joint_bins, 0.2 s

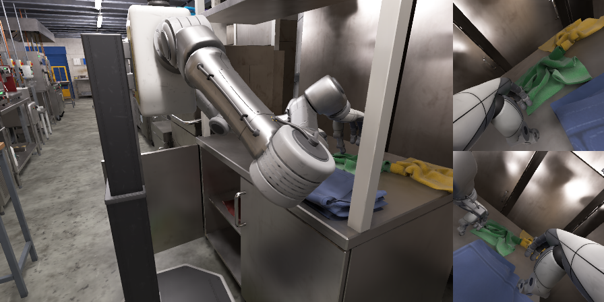R joints 9 59 -28 134 18 -63 51, 555 -301 1032, 26 4 -97, 95 16 26, 48, tips 13 19 134, 25 83 135, 7 83 135, -11 83 131. L joints 37 1 -52 82 -7 -88 70, 641 -66 906, 3 1 -100, -99 -16 -3, 49, tips 13 -18 134, 25 -83 135, 6 -83 135, -11 -84 131. Torso joints 843. Base. Camera -79 -868 1280, 34 88 -32, 93 -37 -2

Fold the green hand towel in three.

128 128 128 128 128 128 128 118 128 128 128 128 128 128 128 128 128 128 128 128 127 127 127 123 127 133 129 119 128 128 128 128 128 128 128 128 128 128 128 128 128 128 128 128
